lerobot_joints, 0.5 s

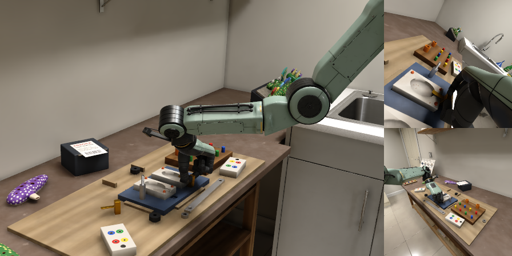R joints -44 28 55 -35 -103 119, 529 262 846, 1 -6 -100, 23 -97 6, 3, tips 22 39 128, 24 68 130, 8 54 76, -13 52 68. Torso joints 775. Base. Camera -459 1140 1477, 71 -62 -33, -64 -76 5
{"j1.pos": -44.3, "j2.pos": 28.0, "j3.pos": 54.7, "j4.pos": -34.8, "j5.pos": -103.5, "j6.pos": 119.0, "grip.pos": 3, "thumb_x.pos": 22.5, "thumb_y.pos": 39.0, "thumb_z.pos": 128.3, "index_x.pos": 24.5, "index_y.pos": 68.3, "index_z.pos": 130.2, "middle_x.pos": 7.9, "middle_y.pos": 54.5, "middle_z.pos": 75.8, "ring_x.pos": -13.3, "ring_y.pos": 51.6, "ring_z.pos": 67.9, "t1.pos": 775.3, "forward.pos": 0.0, "left.pos": 0.0, "turn_left.pos": 0.0}

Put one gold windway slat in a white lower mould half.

{"j1.pos": -44.7, "j2.pos": 31.5, "j3.pos": 47.7, "j4.pos": -35.6, "j5.pos": -103.5, "j6.pos": 119.8, "grip.pos": 0, "thumb_x.pos": 23.4, "thumb_y.pos": 46.6, "thumb_z.pos": 124.8, "index_x.pos": 25.7, "index_y.pos": 61.3, "index_z.pos": 126.6, "middle_x.pos": 8.0, "middle_y.pos": 54.6, "middle_z.pos": 75.8, "ring_x.pos": -13.3, "ring_y.pos": 51.7, "ring_z.pos": 67.9, "t1.pos": 775.3, "forward.pos": 0.0, "left.pos": 0.0, "turn_left.pos": 0.0}
